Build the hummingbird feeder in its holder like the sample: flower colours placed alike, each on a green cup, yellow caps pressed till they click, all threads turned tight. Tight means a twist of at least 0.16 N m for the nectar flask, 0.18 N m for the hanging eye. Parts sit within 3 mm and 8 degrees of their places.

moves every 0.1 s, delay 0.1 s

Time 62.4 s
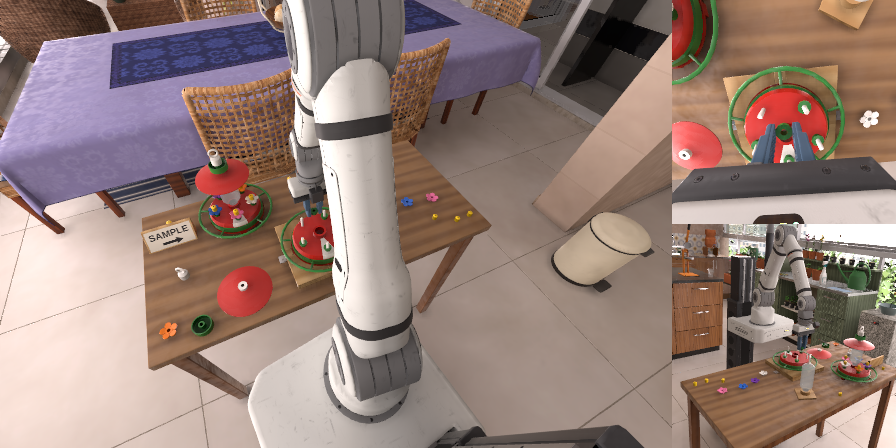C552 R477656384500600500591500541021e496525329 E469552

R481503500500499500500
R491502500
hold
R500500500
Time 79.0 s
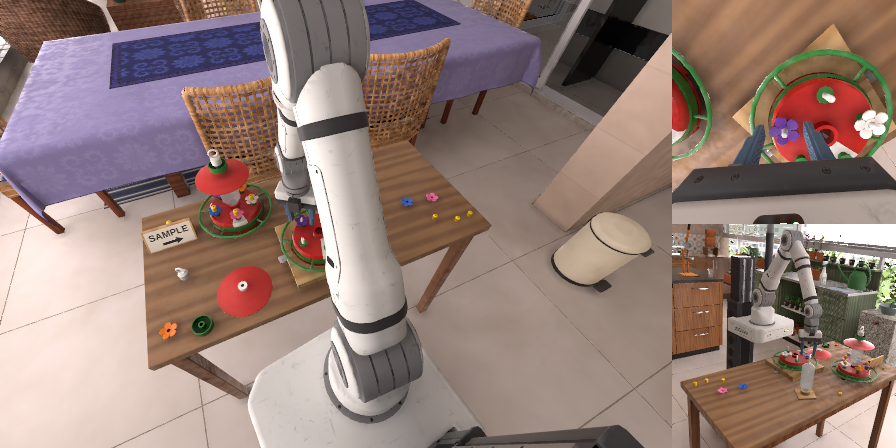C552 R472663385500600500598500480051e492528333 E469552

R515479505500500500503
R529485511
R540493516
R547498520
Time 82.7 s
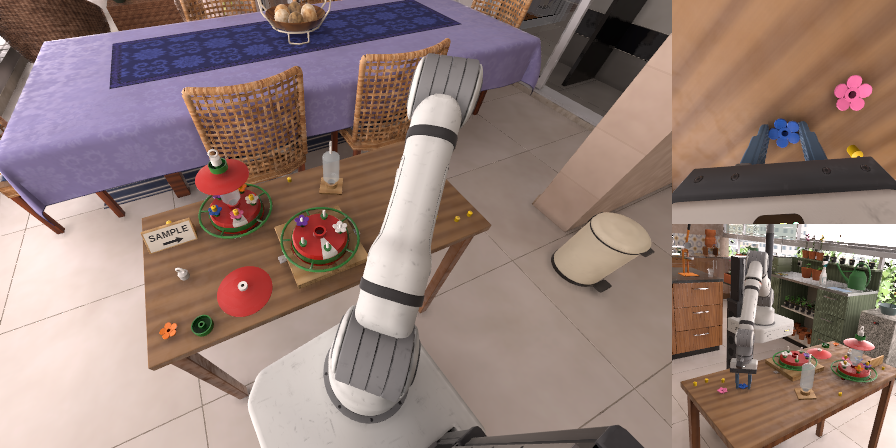C552 R557685419500600500597500476039e537555361 E469552

R483481489
R472478482500499500500
R463477477
R459478474
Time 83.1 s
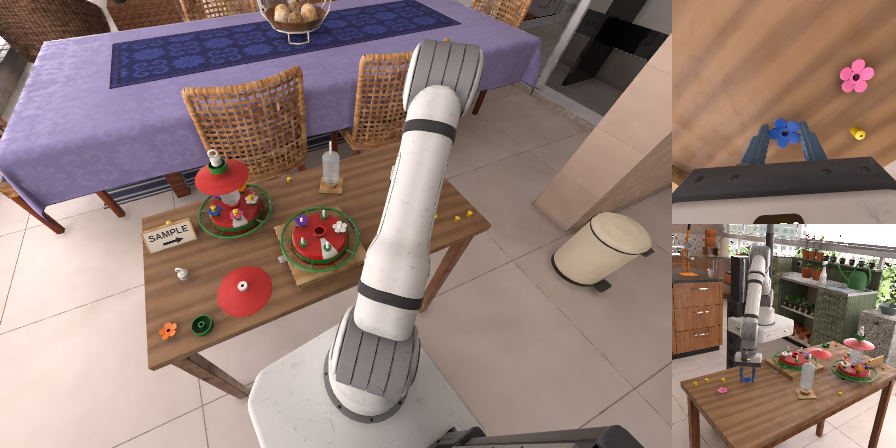C552 R550678415500600500597500477039e533548356 E469552

R457479473
R456479473
R456478473499499500500
R457478473
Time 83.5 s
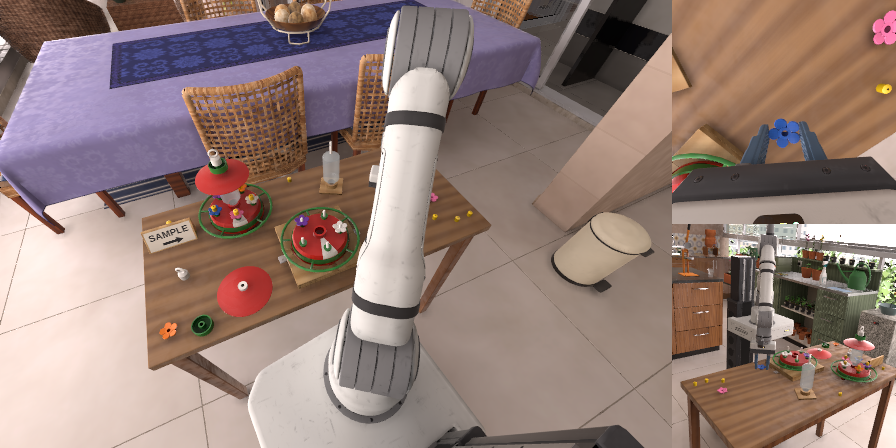C552 R532668404500600500597500477039e522536347 E469552

R457478473
R457479472500499501500
R456482472
R455486472
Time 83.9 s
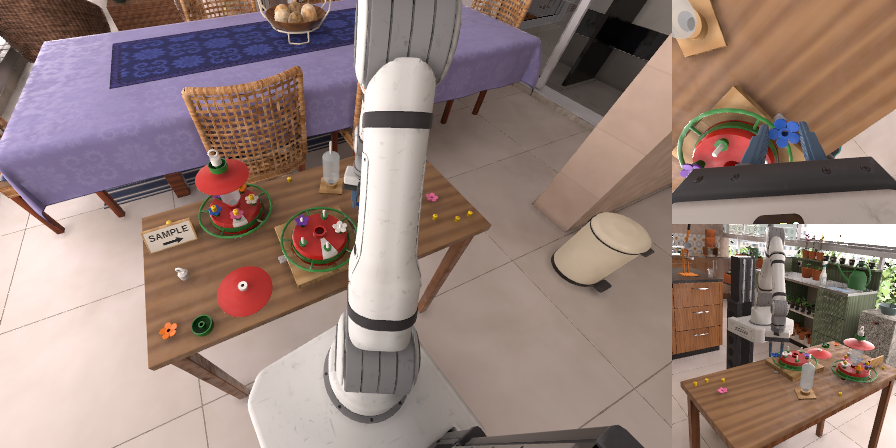C552 R514659392501600500598499478039e512527334 E469552

R454493471
R453498471499499501500
R453500471
R454500472
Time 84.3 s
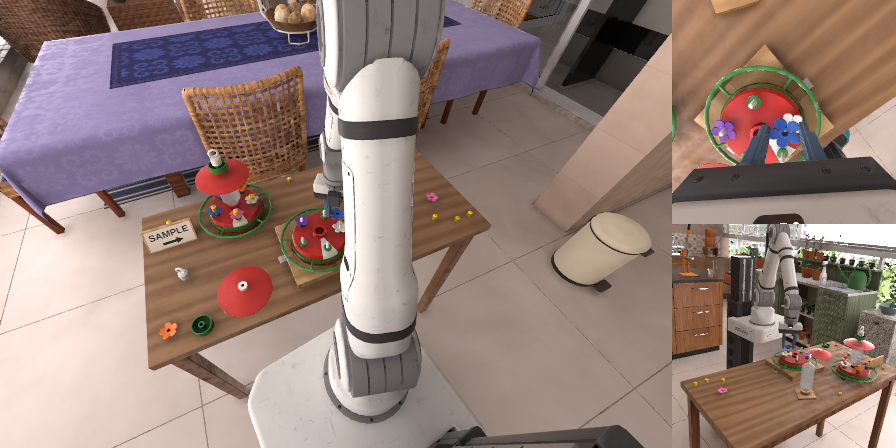C552 R492655379501600500598499479039e502521323 E469552

R458501474
R465501478
R475502485
R485503492
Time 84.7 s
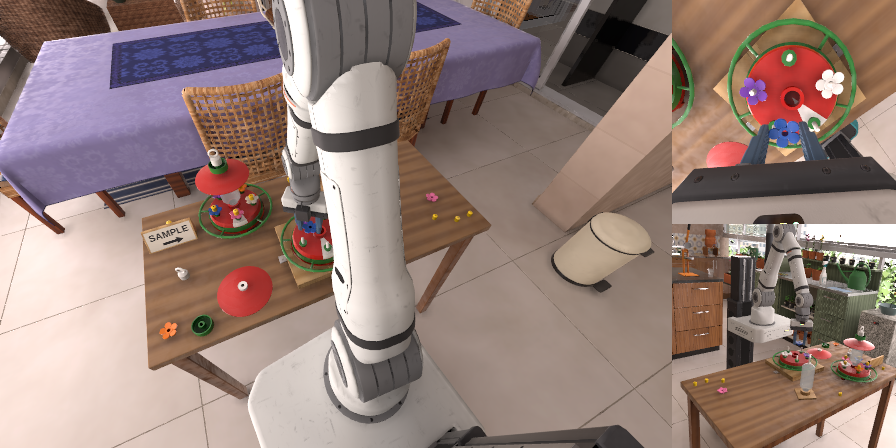C552 R478656369501600500598499480039e497520319 E469552

R493502496
hold
hold
R500500501500499500500
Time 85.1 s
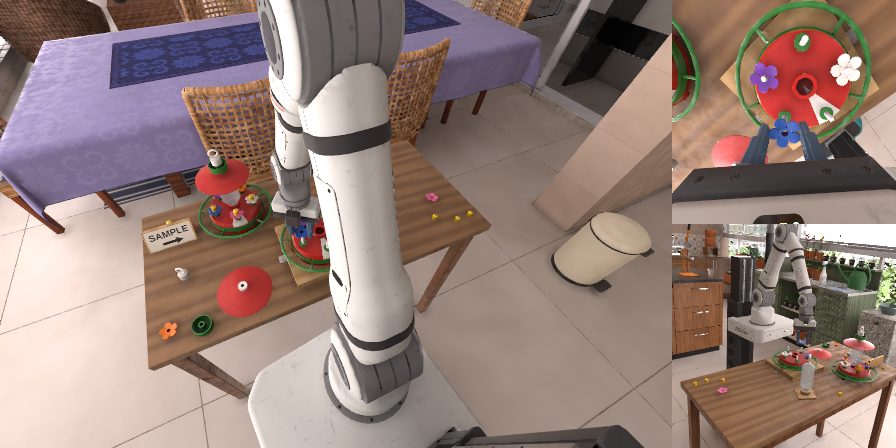C552 R473656367500600500598500479039e495520319 E469552

hold
R500500500
R501501500
R500506500
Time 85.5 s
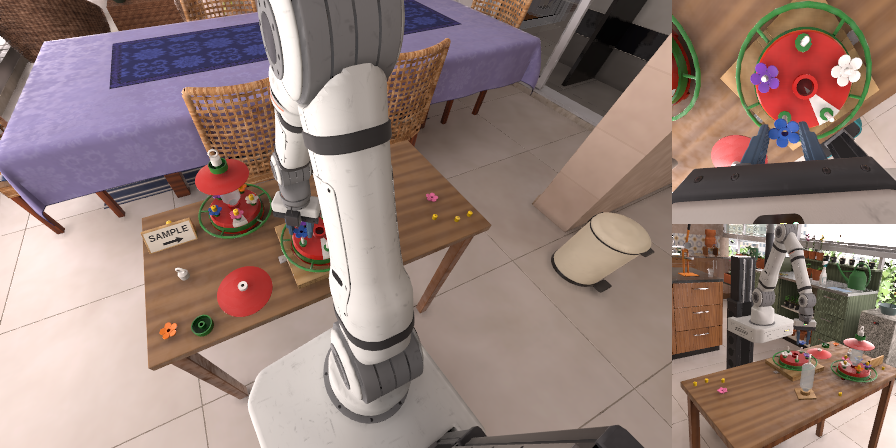C552 R473656367500600500598500480039e495520319 E469552

R500512500
R500512500
R500509500
R500510500
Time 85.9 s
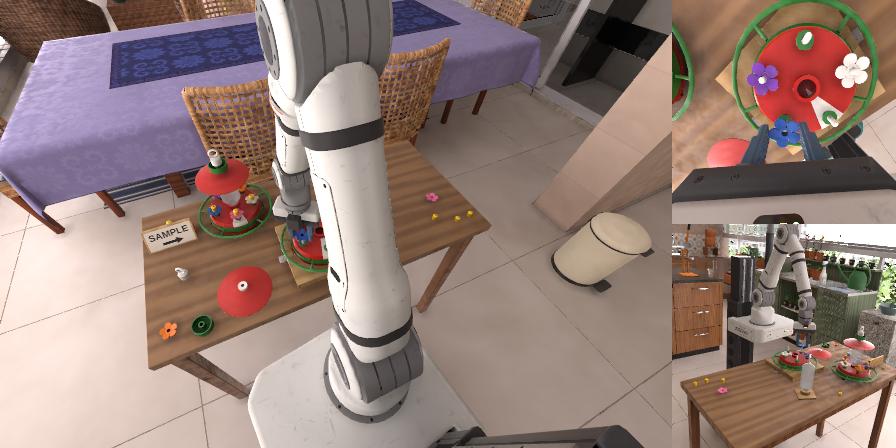C552 R474661367500600500598500480039e494522322 E469552

R500514500
R500514500
R500510501
R500505500
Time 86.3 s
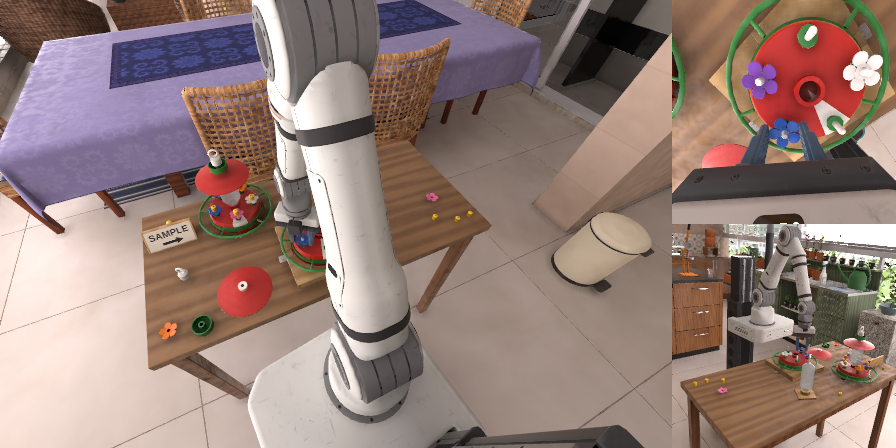C552 R473666367500600500598500480039e492524326 E469552

hold
hold
R500500500500500500512
R500499500
R500498500
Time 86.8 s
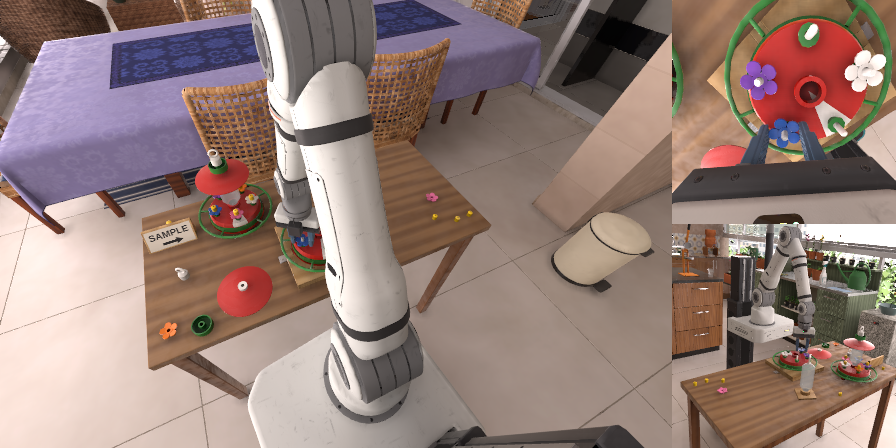C552 R473667367500600500598500480042e491525327 E469552

R500496500
R500490500
R498484498
R494480492500499500500
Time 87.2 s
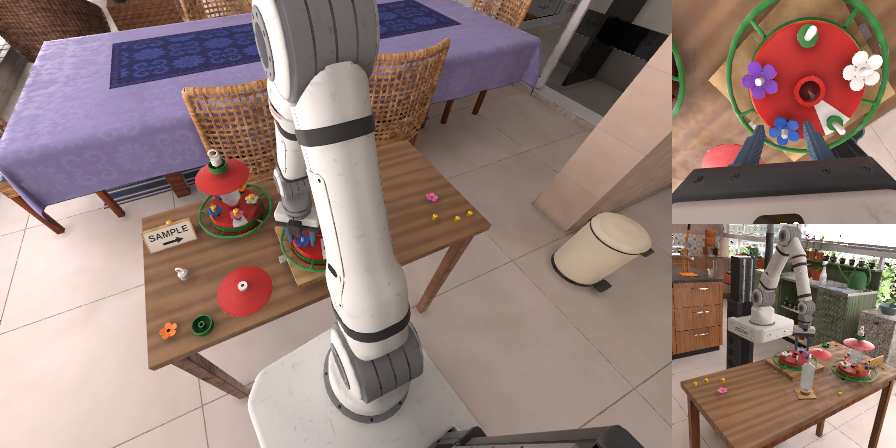C552 R473665367500600500598500480051e492524325 E469552

R487480486500498500503
R476488476500495500500
R467499467500493500500
R462507462499493500500
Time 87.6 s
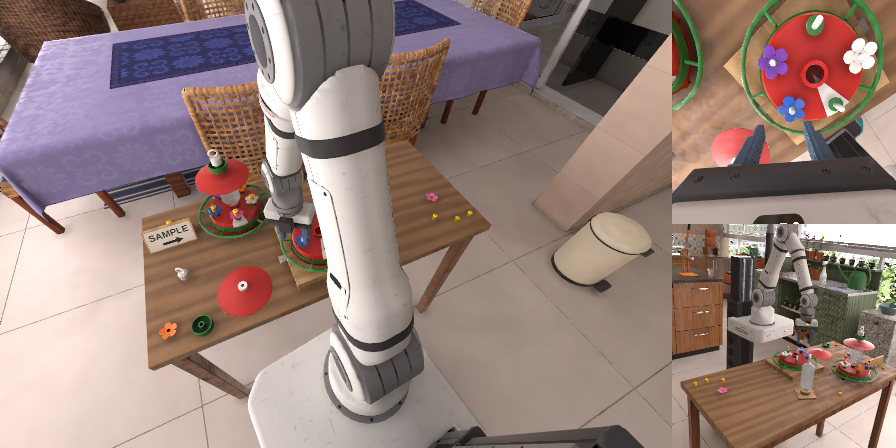C552 R468657361500600500599500484052e492520317 E469552

R459510462499493500500
R458512463499492501500
R456512464500492501500
R455512465500492501500
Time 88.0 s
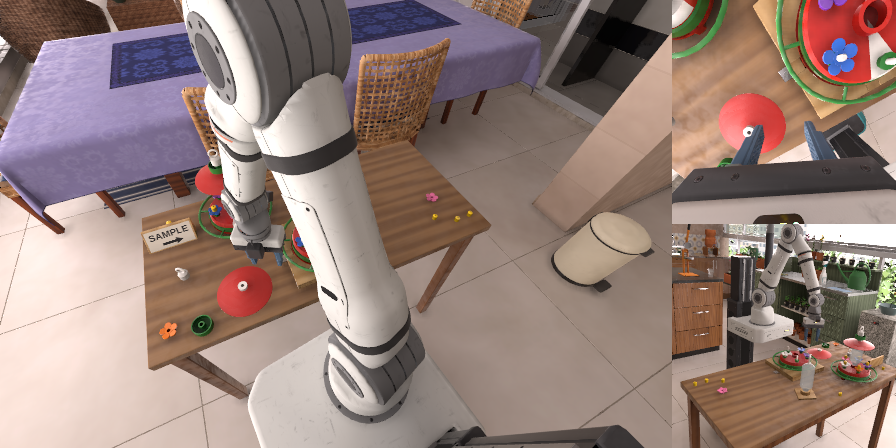C552 R451661345501600500600499495054e483521312 E469552

R454512466499492500500
R453512469499492500500
R452511470499492501500
R451511471499492501500
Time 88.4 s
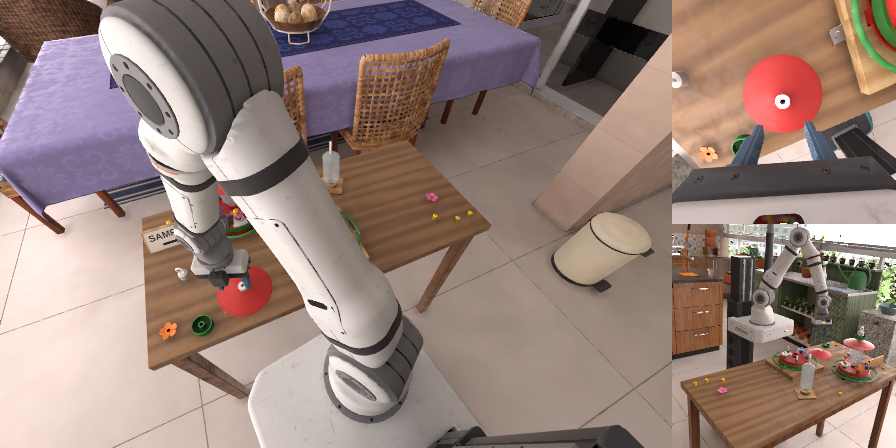C552 R432666331501600500600499506054e470525308 E469552

R451512473500493501500
R449512475500493501500
R450512476499492501500
R454510480499493501500
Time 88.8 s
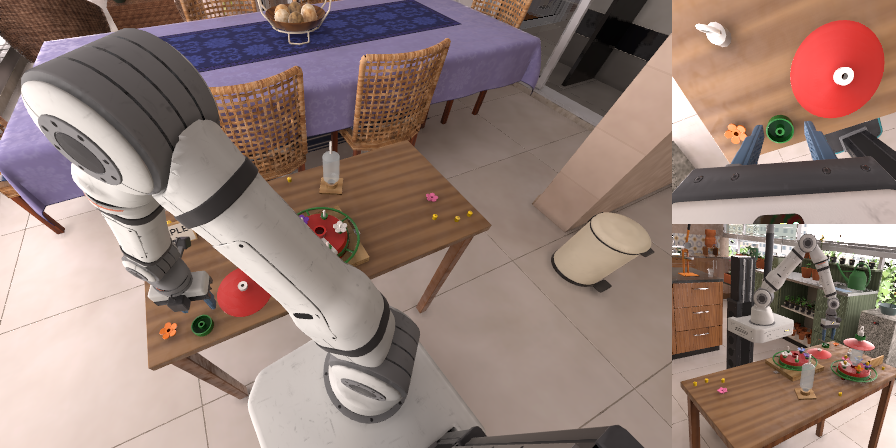C552 R411671320501600501599499517054e456531303 E469552

R461509484500494501500
R472506489500496500500
R483504493
R492502497499499501500
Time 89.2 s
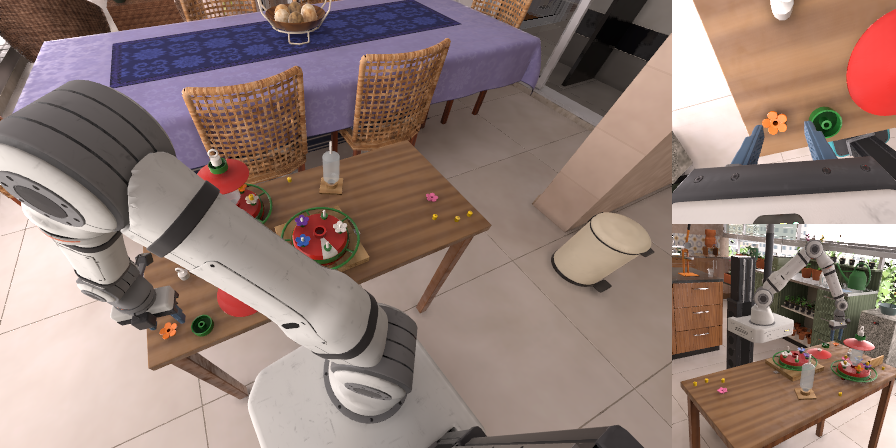C552 R395674313501600500597499526054e446538299 E469552

hold
hold
hold
R499507499500505500500
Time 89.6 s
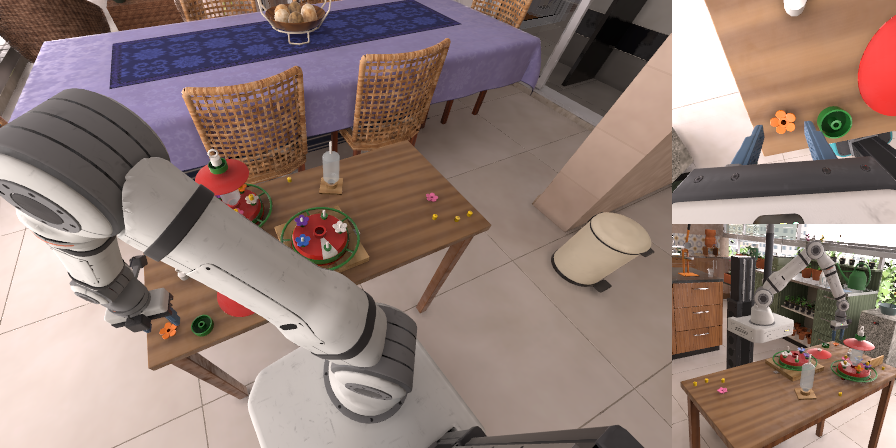C552 R393675312500600499596500527054e445539299 E469552

R499515497500509500500
R499519498500507500500
R500518499
R500513500
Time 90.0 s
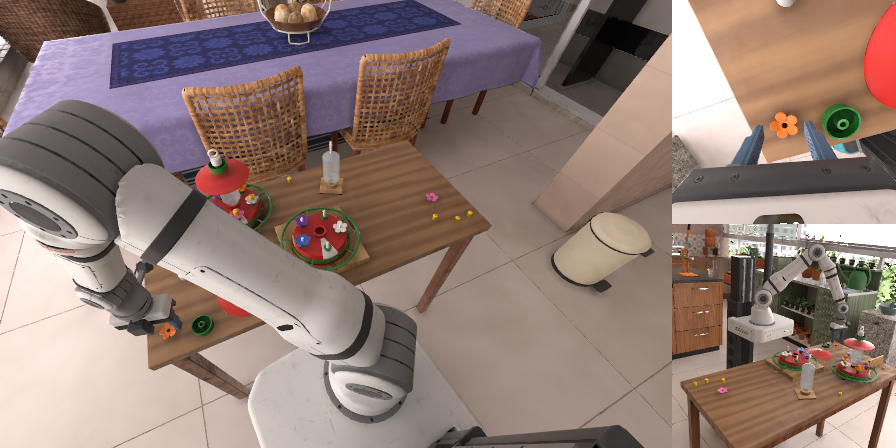C552 R393681311500600500598500518054e441543300 E469552

R500509500500500500460
R500504500500500500460
R500501500500500500460
R500500500500500500460
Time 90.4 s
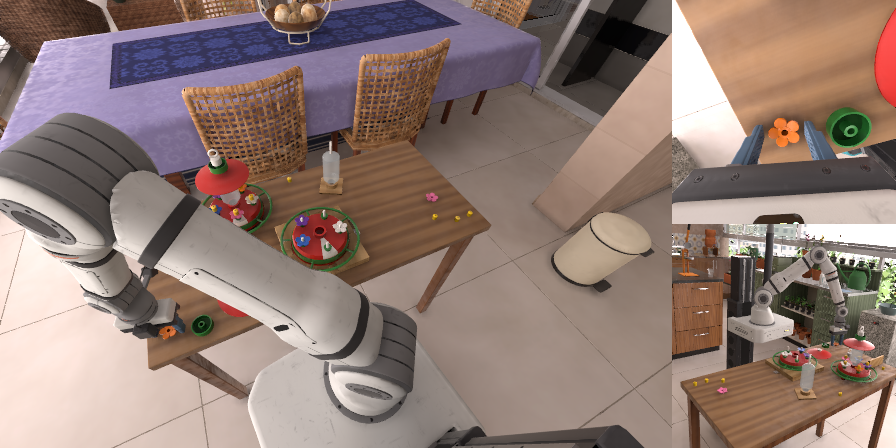C552 R393684311500600500598500518052e439545300 E469552

R500500500500500500460
R500500500500500500490
R500498500500500500490
R501492501500500500490
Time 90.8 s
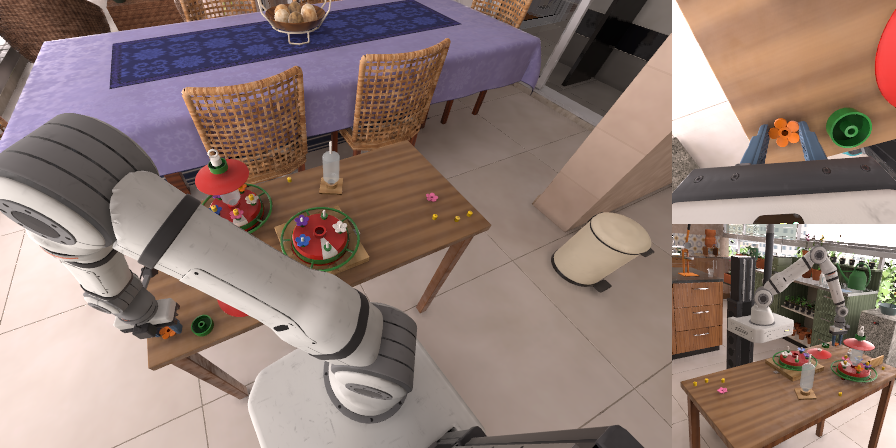C552 R393684311500600499598500518039e439545300 E469552

R504485503
R512479510500501500500
R521476517500503500500
R532479526500504500500
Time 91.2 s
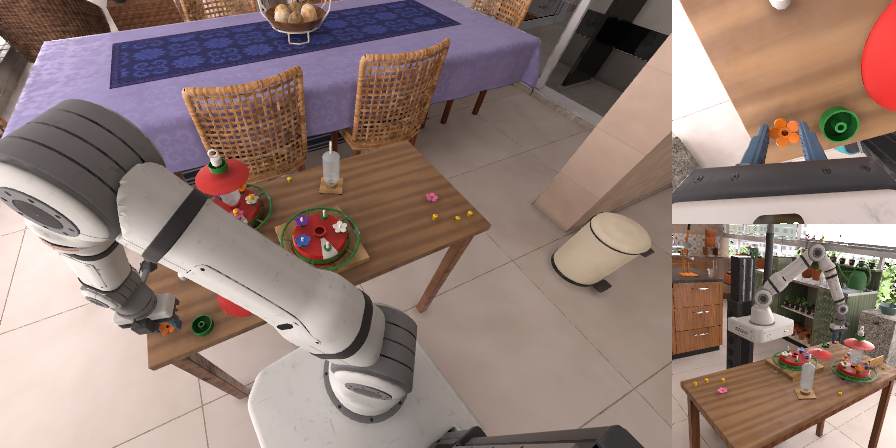C552 R396678314500600500599500517039e446539302 E469552

R539484532500504499500
R542487536500505499500
R542488536501505499500
R542488536501505500500
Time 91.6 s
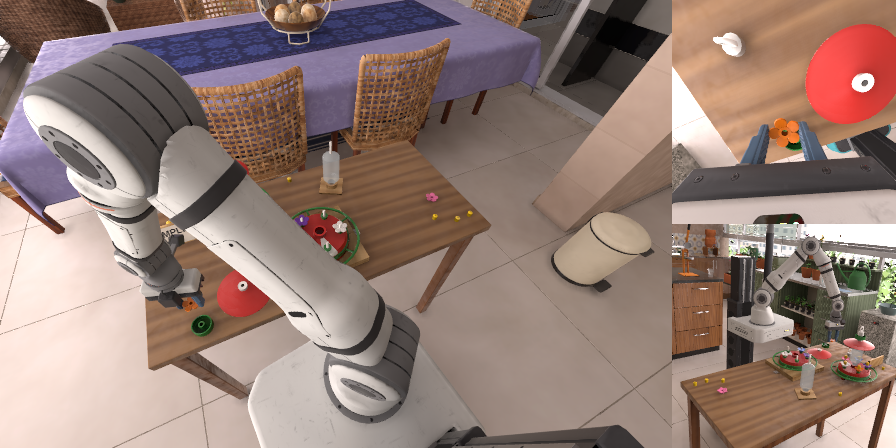C552 R410671326500600499599500511039e455533307 E469552

R542488536501505500500
R543488536500505499500
R543488535500505499500
R542488536501505499500
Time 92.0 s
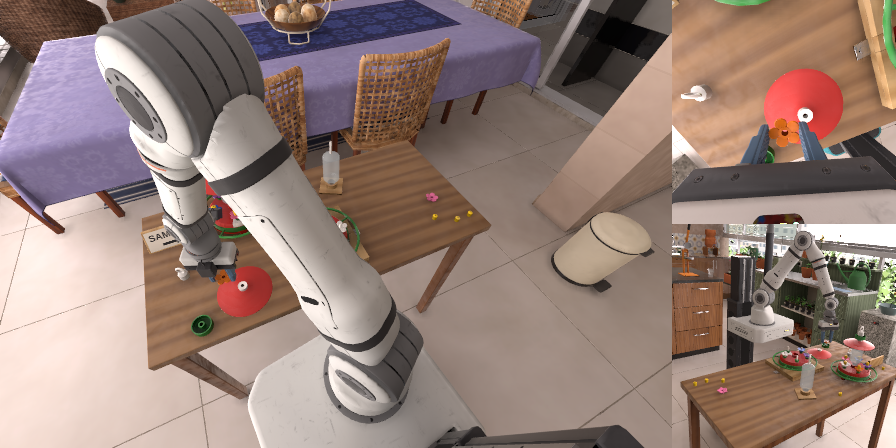C552 R428666341500600499600501504039e468528313 E469552

R542488536501505499500
R542488536500505499500
R543488536500505499500
R543488537501505500500
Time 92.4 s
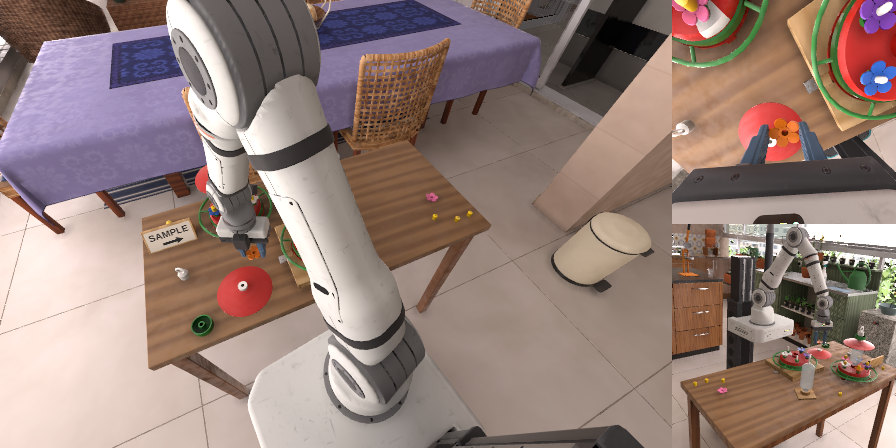C552 R448660358500600499600500496039e483524319 E469552

R542488536501505500500
R542490537501504499500
R543493537500504499500
R543497537500505499500
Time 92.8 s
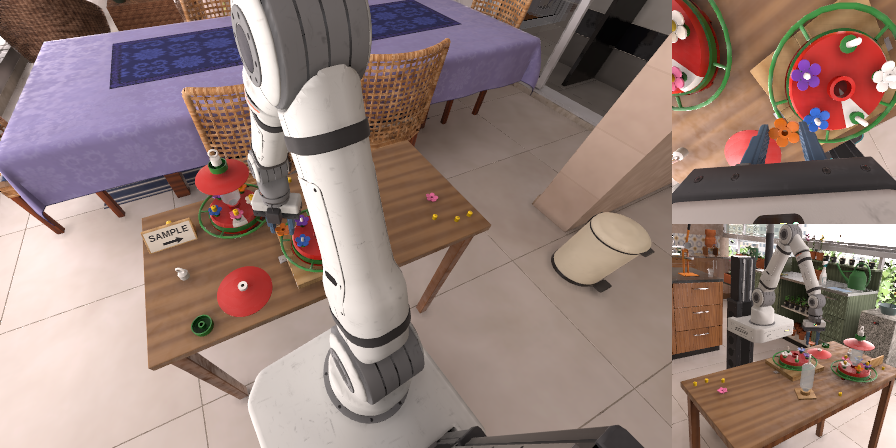C552 R463656371499600500599501490039e490523322 E469552

R543499537501505499500
R538501533501505499500
R532501528500504499500
R523502520
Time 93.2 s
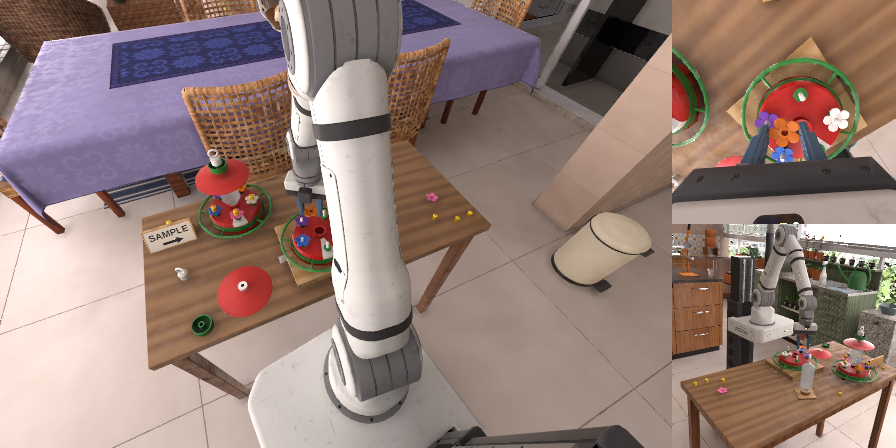C552 R481656386500600500598500483039e498525329 E469552

R514503512500501500500
R506502505501501500500
hold
R500500501
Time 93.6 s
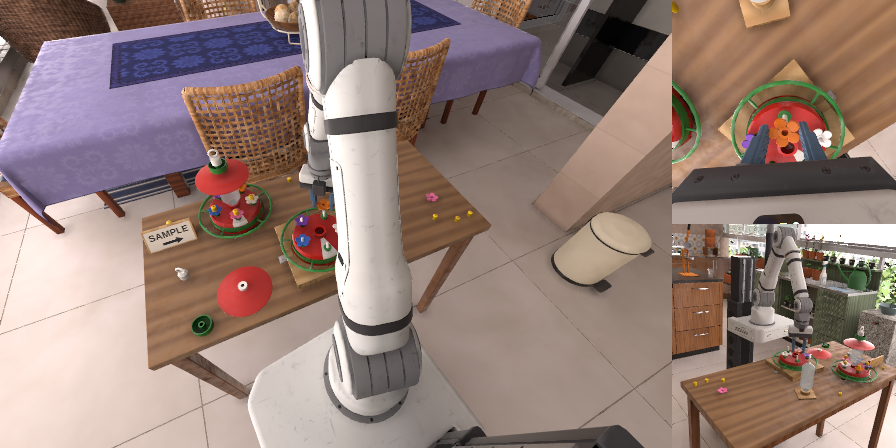C552 R487657391500600500598500480039e500526333 E469552

hold
R500501500
R500505499
R500509499
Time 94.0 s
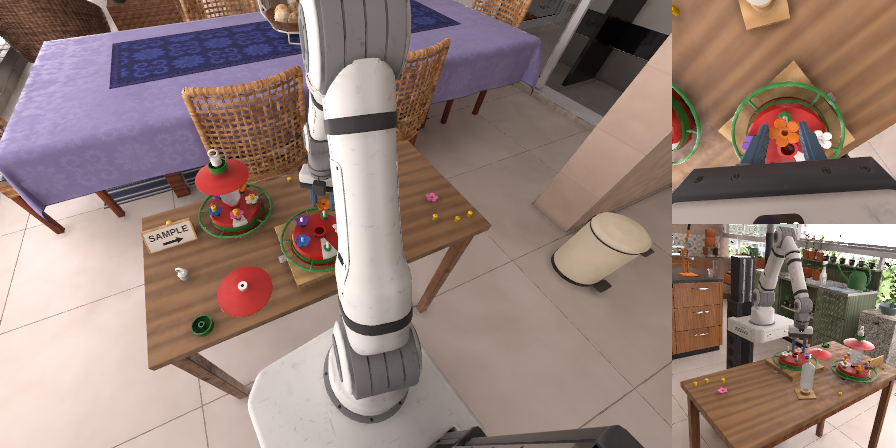C552 R487657392500600500598500480039e500527333 E469552

R500510500
R500509500
R500511500
R501513500
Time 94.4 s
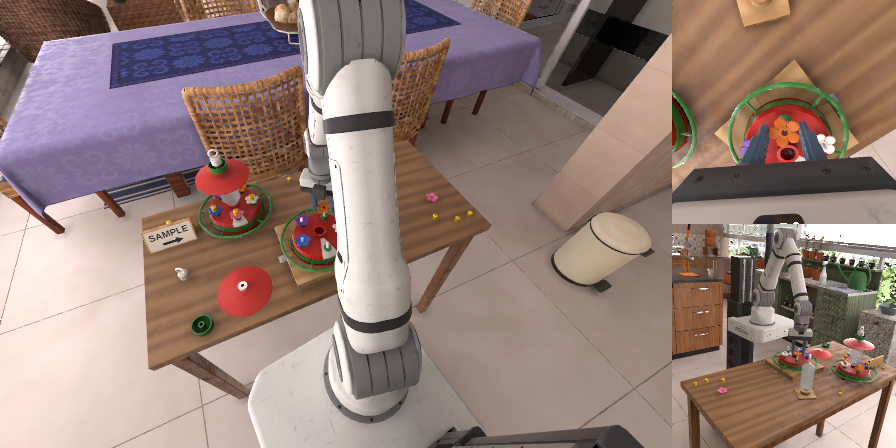C552 R487661392500600500598500480039e500528335 E469552

R500513500
R500510500
R500505500
hold
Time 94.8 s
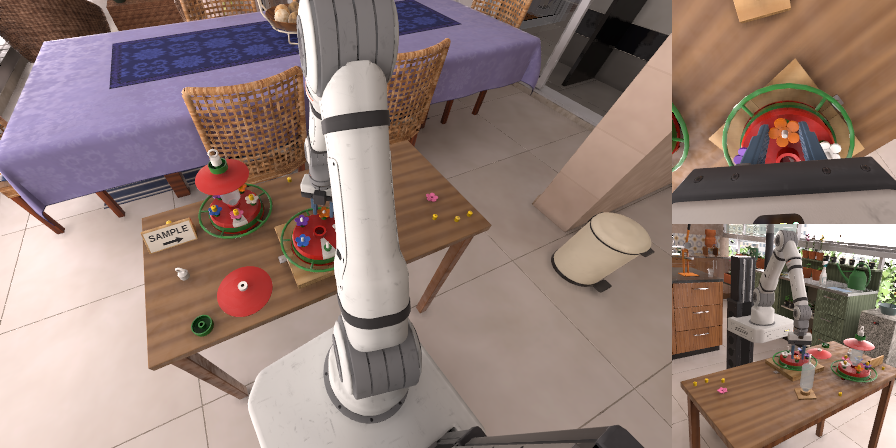C552 R487666391500600500598500480039e499530339 E469552

hold
R500500500500500500512
R500499500
R500498500
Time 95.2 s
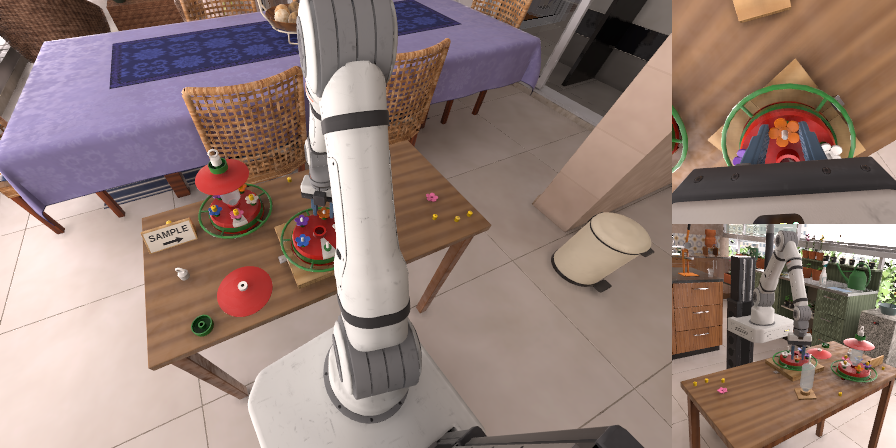C552 R487666392500600500598500480043e499531339 E469552

R500495500
R501490500
R503484501
R511480504
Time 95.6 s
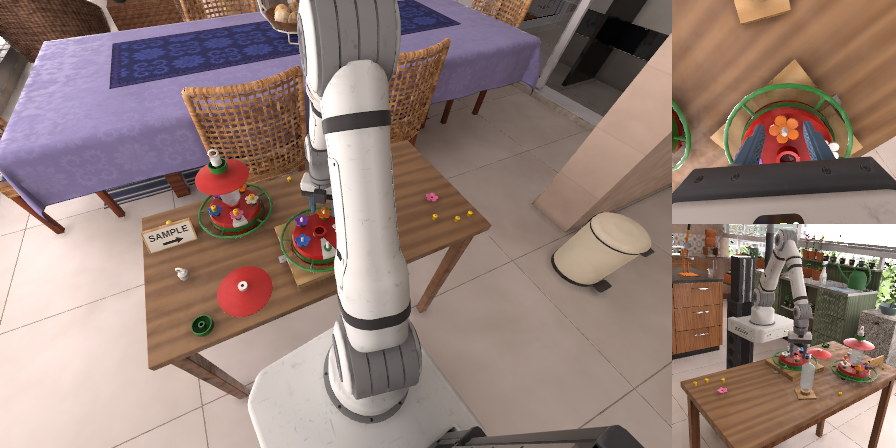C552 R488663392500600500598500480051e499530338 E469552

R520481507500499500503
R534488513500498500500
R546497518500498500500
R552506520500498500500
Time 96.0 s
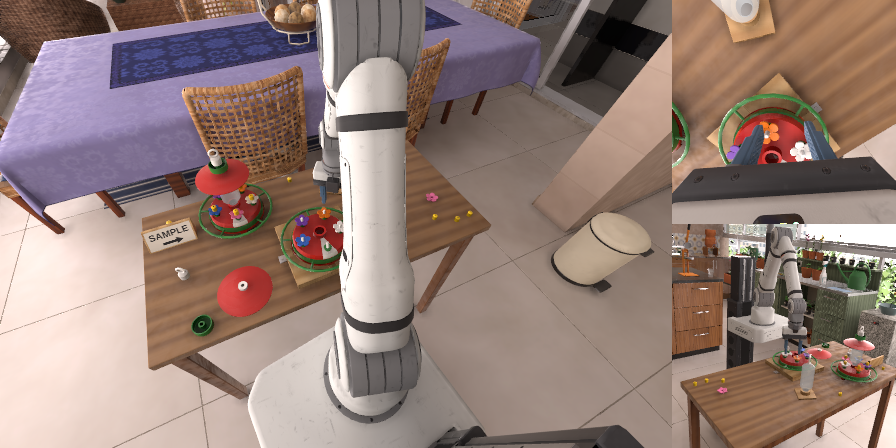C552 R498657396500600500598500482054e504527335 E469552

R553510521500497499500
R553512520500497499500
R553512520500497499500
R553512520
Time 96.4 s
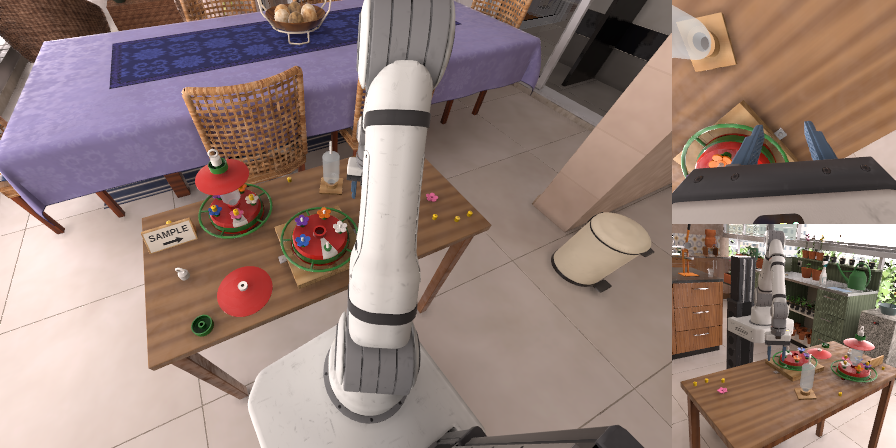C552 R524662406500600500599500486054e517533344 E469552

R552512520500498499500
R552512521500497499500
R553512521500497500500
R553512520501498500500
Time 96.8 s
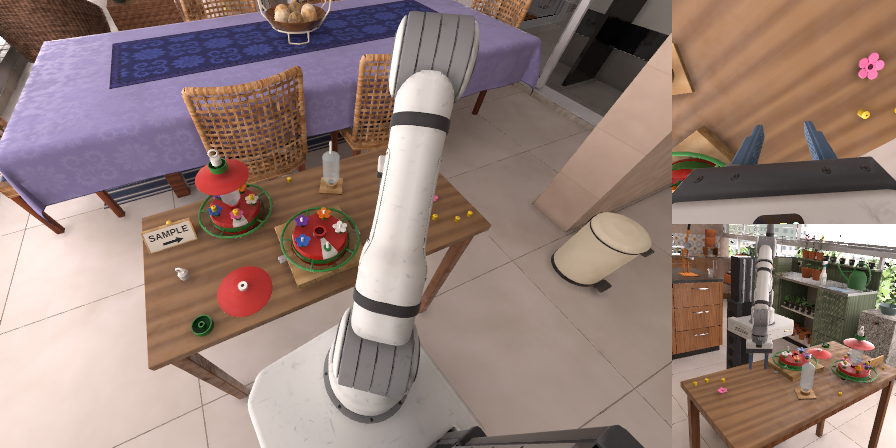C552 R543666413500600499599500490054e526539349 E469552

R553512520501498499500
R552512520501497499500
R551512520500497499500
R547510518500498499500
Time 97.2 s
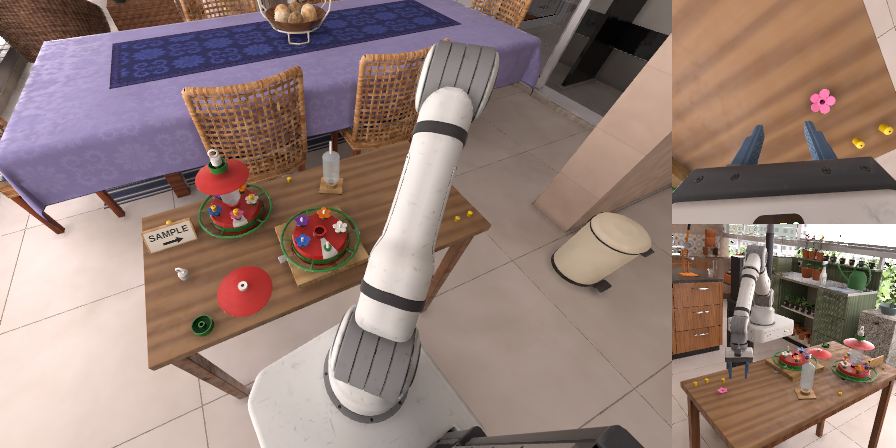C552 R565671422500600500600500493054e538549356 E469552

R540508515500498500500
R528506511
R517504507
R507501503501500499500
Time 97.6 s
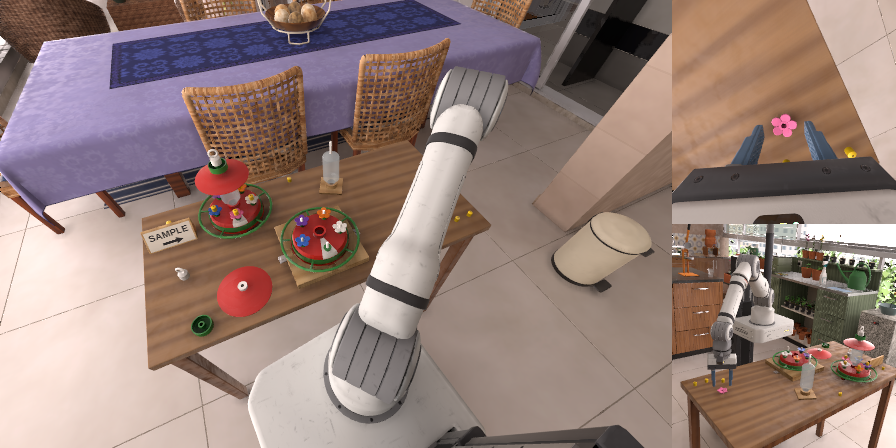C552 R580675428499600499600501496054e547560360 E469552

hold
hold
R500500500
hold
R499502498500499500500
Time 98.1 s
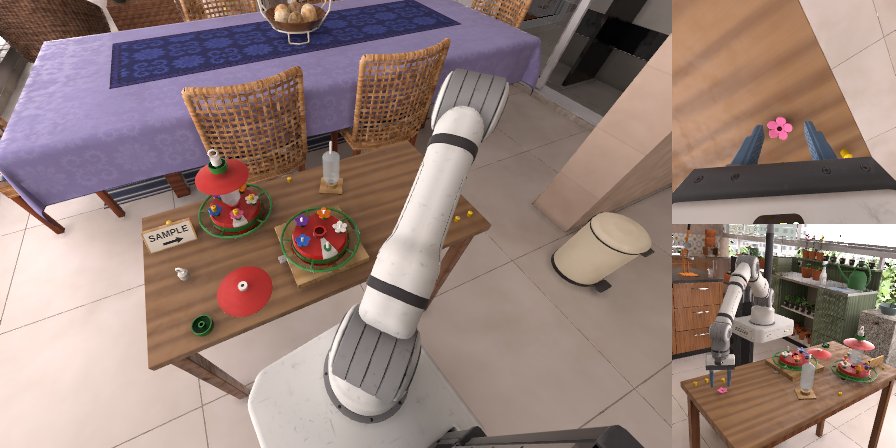C552 R581675428500600500600500496054e548561360 E469552

R497505495500498500500
R496508492500498500500
R495511492500498500500
R497510494
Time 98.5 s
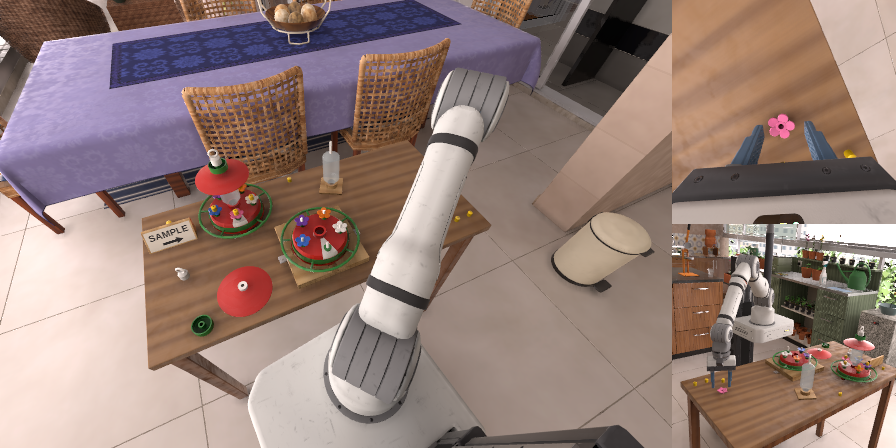C552 R580678426500600500600500498054e548560360 E469552

R498509497
R500510499
R500513500
R500511501
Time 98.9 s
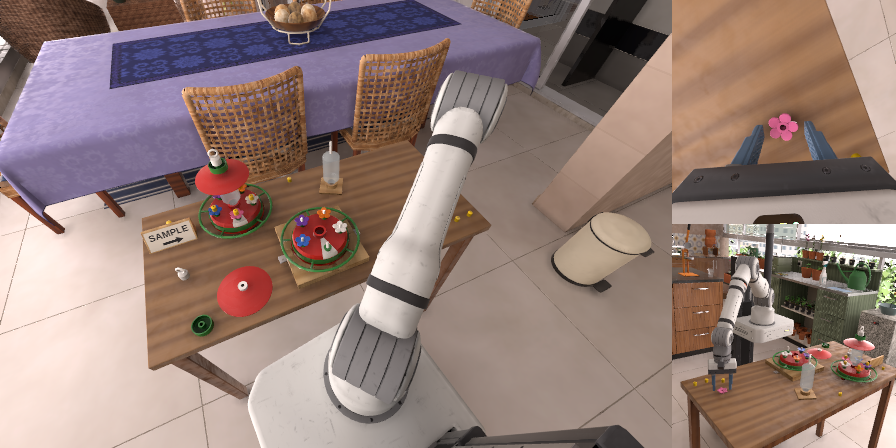C552 R579682425500600500600500499054e549562361 E469552

R500507500500500500460
R500503500500500500460
R500501500500500500460
R500500500500500500460
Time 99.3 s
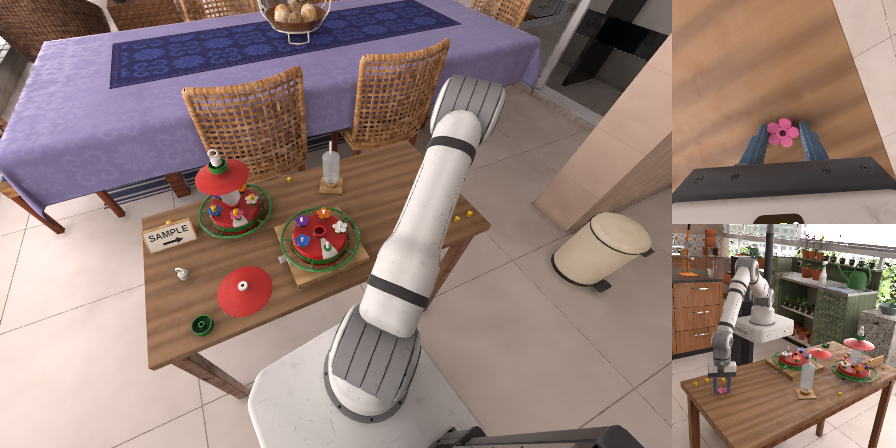C552 R579685425500600500600500499040e549564362 E469552

R500500500500500500490
R500500500500500500490
R500499499500500500490
R498494498
R494488496500499500500
R484484489500497500500
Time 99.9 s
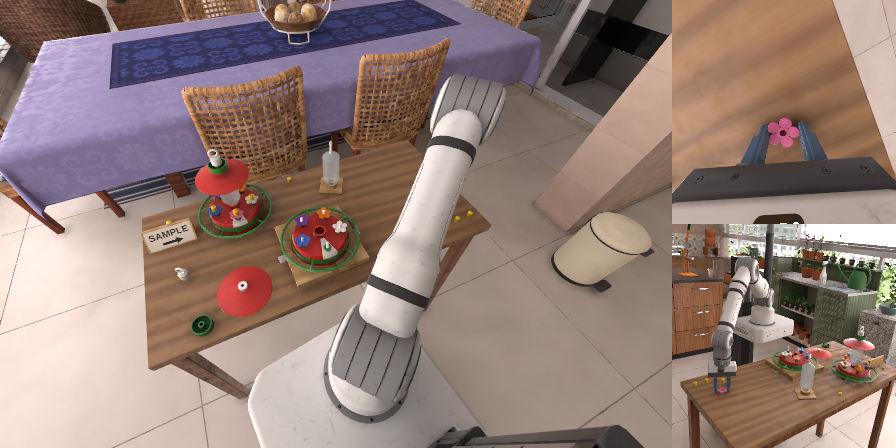C552 R579684424500600500600500499039e549563361 E469552

R474483482500496500500
R465483476500495500500
R460483472499495500500
R458484471499494500500
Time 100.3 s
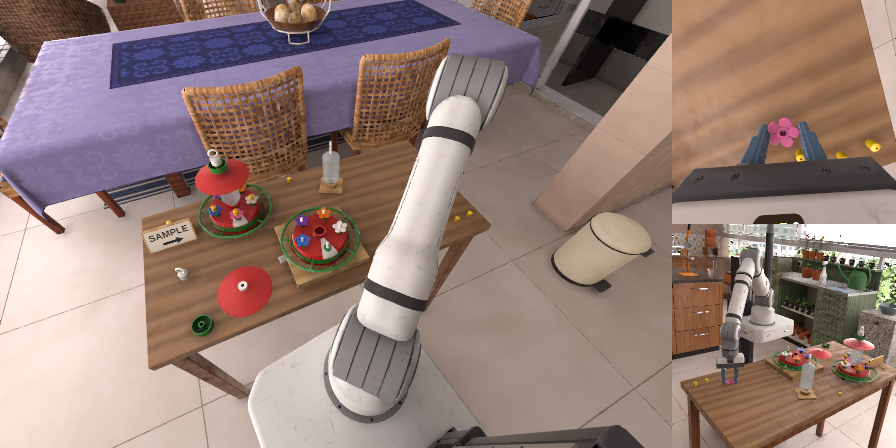C552 R569677418500600500600500504039e543552357 E469552

R457484471500494500500
R457485470500494501500
R458485470499494501500
R458485471499494501500
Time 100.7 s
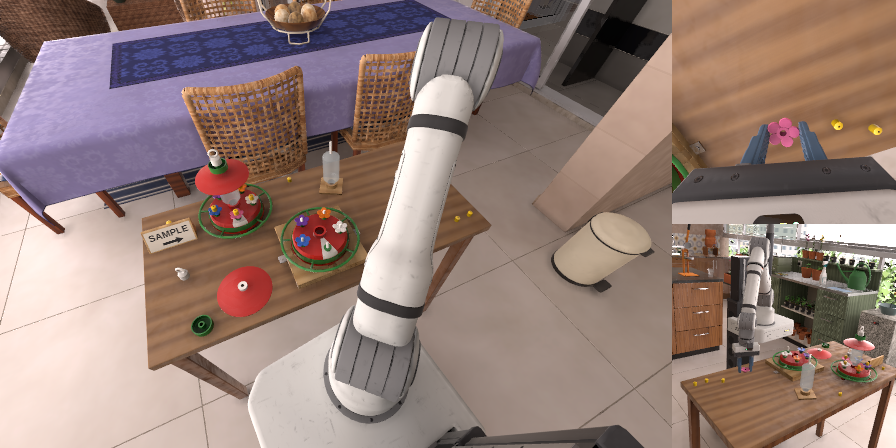C552 R551670405500600500599499513039e532540348 E469552

R458484471500494500500
R457484470500494500500
R457484471499494501500
R458485471499494501500
